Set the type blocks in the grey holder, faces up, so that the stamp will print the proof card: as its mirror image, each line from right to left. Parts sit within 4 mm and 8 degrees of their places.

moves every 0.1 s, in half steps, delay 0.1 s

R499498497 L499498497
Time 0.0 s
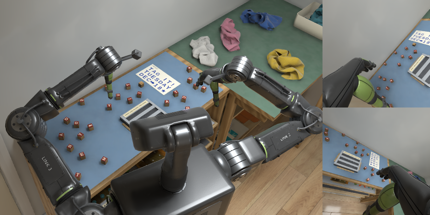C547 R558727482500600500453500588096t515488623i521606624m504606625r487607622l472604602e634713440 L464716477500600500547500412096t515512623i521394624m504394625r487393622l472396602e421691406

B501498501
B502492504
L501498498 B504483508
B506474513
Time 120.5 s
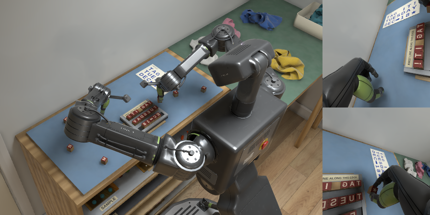C547 R515779523500600501478499598007t515531624i516561625m507545563r490542556l478542551e574711546 L452781508485599501494500400017t515476624i516431625m506457574r490460566l478461560e455703414

R458498423500462500500 L421500481502534507500e487580468
R457498421500462500500 L419500480502534507500l501500500
R452498414499458501500e453512468 L412508478503538508500e501584499
R452498409499454501500e453516465 L405516480503542508500e510582524
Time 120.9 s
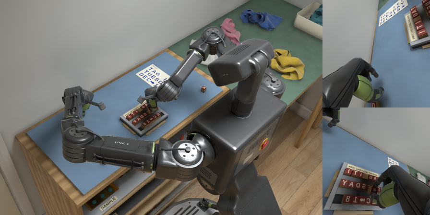C547 R505779505500600501450499587007t515531624i516561625m507545563r490542556l478542551e563712539 L432781505481598507469501405017t515476624i516431625m506457574r490460566l479461560e454720409

R461504426499462501500 L422524480502534507500
R473510451499474501500 L450516491503524506500
R490510476500486500500 L477508495501512504500
R500502492 L494500497
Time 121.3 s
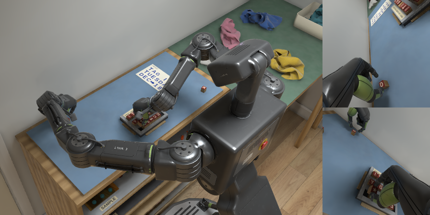C547 R497781491500600500430500572007t515531624i516561625m507545563r490542556l478542551e557714534 L417786501480597513449501414017t515476624i516431625m506457574r490460566l479461560e456728416

hold
R503498500499500501500 L503496500
hold
hold
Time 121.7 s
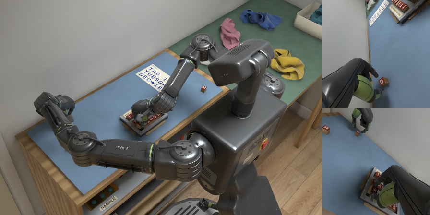C547 R497781490500600500429500571007t515531624i516561625m507545563r490542556l478542551e557714534 L417786501479597513449501414017t515476624i516431625m506457574r490460566l479461560e456728416

hold
R504498501 L504496501
R506498503 L506496503
R506498503
hold
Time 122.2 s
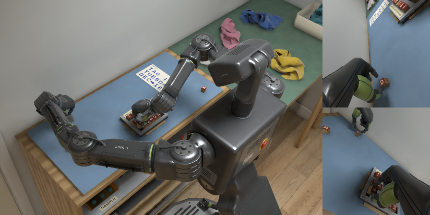C547 R497781491500600500429500571007t515531624i516561625m507545563r490542556l478542551e558714535 L417786502479597513449501414017t515476624i516431625m506457574r490460566l479461560e456728417

hold
R503506503499502499500 L506510500500502500500t500496500i500505500
R503514503497502497500 L504522501500504500500
R507516504497502497500 L504520501i500505500
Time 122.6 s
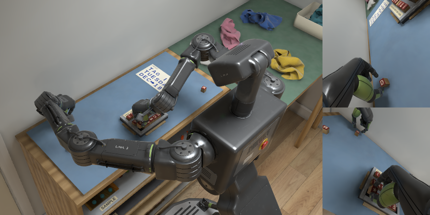C547 R497783491501600499430501571007t515531624i516561625m507545563r490542556l478542551e558715535 L417788502479597513448501415014t516474624i516433626m506457574r490460566l479461560e457730418

R510512507 L504512501t500497500i500505500
R507512504 Lt499497500i500505500
R504514501 Lt499497500i500506500
R501514499 Lt500501500i500502499
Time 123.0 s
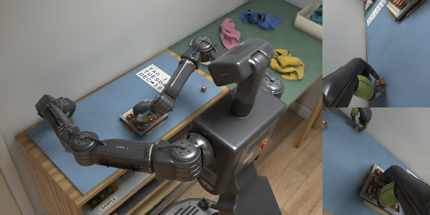C547 R498786492502600498431502572007t515531624i516561625m507545563r490542556l478542551e558717535 L418791502479597514447501415008t515471624i516438626m506457574r490460566l479461560e457731418

R501512499 Lt501495499i501506498m500500499r500500499l500500499
R501506499 Lt502489497i502511496m500500497r500500497l500500497
Lt502485496i502513496l501500497
Lm500500497r500500497
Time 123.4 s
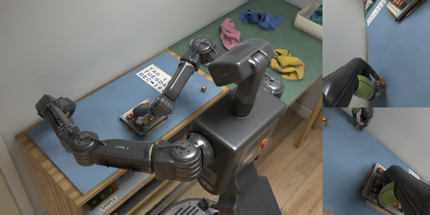C547 R498788492502600499430502572007t515531624i516561625m507545563r490542556l478542551e558718535 L417791502479597514447501415007t515470624i516440625m506456572r490460564l479461558e457731418

R501500501 Lt501485496i502513496m500500497r500500497l501499497
Rt502510497i501491497r500501500 L504496499m500500497
R503500500t501504499i501497499 L504486499m500500497r500500497
Rt500499500i500501500r500499500 L504476499500502503500m500500497r500499497l500500498
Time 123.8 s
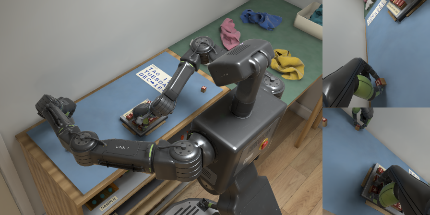C547 R498788492502600498431502572007t515531624i516561625m507545563r490543556l478542551e558718535 L418791502479597514447501415006t515470624i516440625m507456569r490460561l479460555e457730418

R503498500t500497500i500503500r500499500 L511464500500506503500
R503494500t500496500i500504500 L524456501500510500500m500500497r500499497l500500498
R503484500 L542452505499520499500
R504474501i500503500m500500502r500500502l500499501 L564456506500530500500m500500497r500499498l500499498e496480496
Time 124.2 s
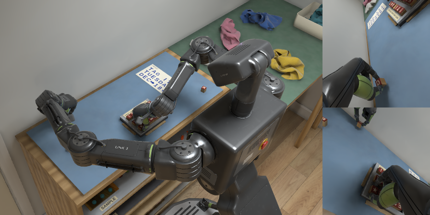C547 R498788492502600498431502572013t515527624i516564625m507545563r490542556l478542551e558717535 L421783502479597515442500418006t515470624i516440625m507456566r490459558l479460553e456726416

R513470513500504500500t500498500i499503500m500499506r500500504l500499503 L586472509500542500500e499488499
R527472527500508500500r500499503l501498506 L605490510499552499500e503496508
R550484552500514500500r500499507 L620498514500560497500t502486496m500499499r499498499l500499500
R569492576501522501500m500500502r500499505l500499502 L630496515501566499500
